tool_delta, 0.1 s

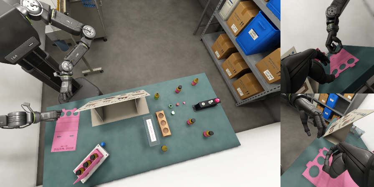R -529 790 187, -4 97 23, 99 0 16, 0, tips 15 34 89, 18 42 91, 5 38 52, -9 36 47, -18 35 43. L -482 774 283, -2 86 -51, -11 50 86, 34, tips 13 -16 104, 20 -63 105, 5 -63 105, -8 -33 55, -18 -32 50. Base. Camera 853, -1 93 38, 100 1 0

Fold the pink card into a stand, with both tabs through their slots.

R500500501500499501500t500506497i500493496m500500500r500500499l500500500 L499498501500500500501t500500500i500500500m500500500r500500500l500500500 B500500500
